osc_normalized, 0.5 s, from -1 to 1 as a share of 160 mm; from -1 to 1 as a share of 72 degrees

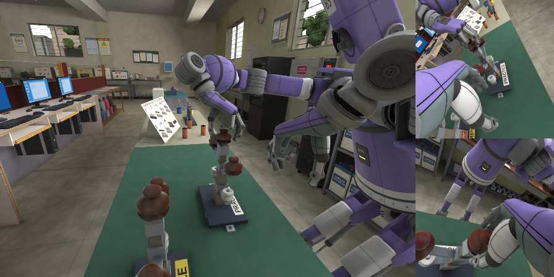R 503 10 265, -1 2 -100, -98 21 1, 57, tips 14 11 124, 24 83 126, 6 82 125, -10 40 66. L 383 244 272, 0 0 -100, -50 86 0, 60, tips 15 -9 125, 24 -84 125, 7 -84 125, -10 -40 66. Base. Camera 557 574 456, -1 -94 -34, -100 0 2

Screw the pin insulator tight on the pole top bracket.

[0.004, 0.000, 0.000, 0.003, 0.003, -0.013, 0.00, 0.006, 0.031, 0.000, -0.006, -0.035, 0.000, 0.000, -0.034, 0.000, 0.000, 0.000, 0.000, 0.000, 0.000, 0.000, 0.000, 0.000, 0.000, -0.26, 0.000, 0.000, 0.000, 0.000, 0.000, 0.000, 0.000, 0.000, 0.000, 0.000, 0.000, 0.000, 0.000, 0.000, 0.000]
